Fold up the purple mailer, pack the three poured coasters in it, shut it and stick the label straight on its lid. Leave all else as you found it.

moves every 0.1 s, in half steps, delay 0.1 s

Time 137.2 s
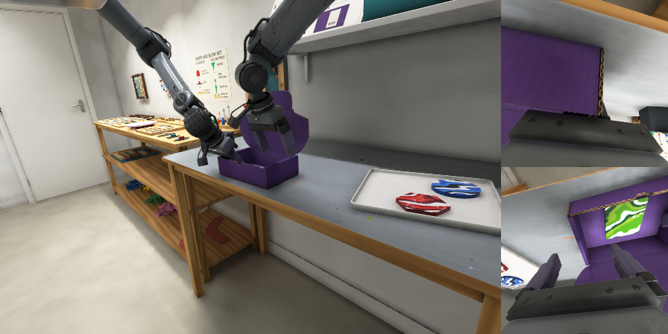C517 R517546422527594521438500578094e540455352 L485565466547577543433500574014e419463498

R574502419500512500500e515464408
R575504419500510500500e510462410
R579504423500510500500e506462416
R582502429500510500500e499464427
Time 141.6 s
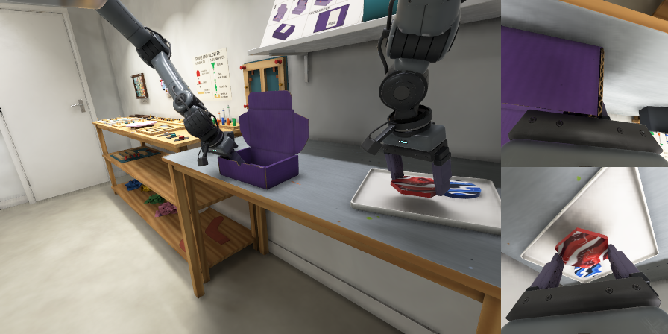C517 R579553375531594515456500590082e542435310 L485565466547577543433500574014e419463498

R412486550500488500500
R411488552500488500500
R413488552500488500500
R412490550500488500500e508512531
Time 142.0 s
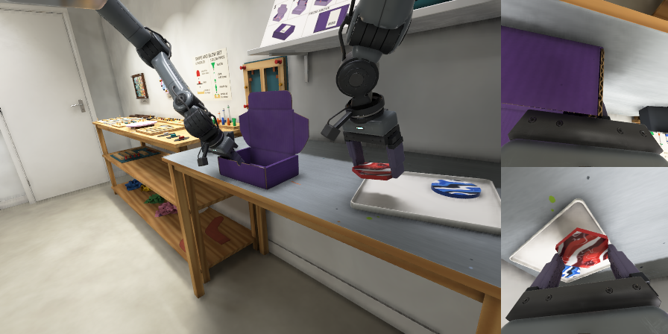C517 R560549386530594518449500586082e542437312 L485565466547577543433500574014e419463498

R410490550501488502500
R414490553498490501500
R417492556498490501500
R420494564500488500500e505528562
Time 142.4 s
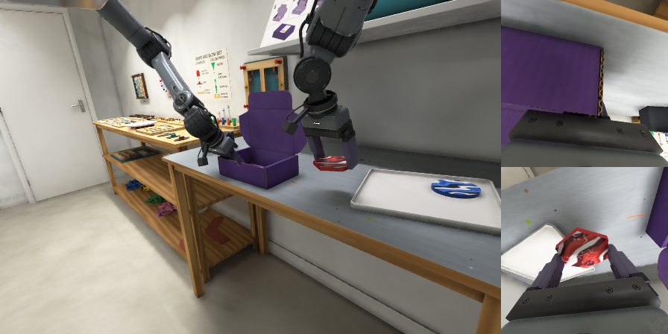C517 R543547396528594520442500582082e543440319 L485565466547577543433500574014e419463498

R426496568500488500500e503530574
R430498573500488500500e497534581
R431500575500492500500e491536587
R433500576500496500500e484538590
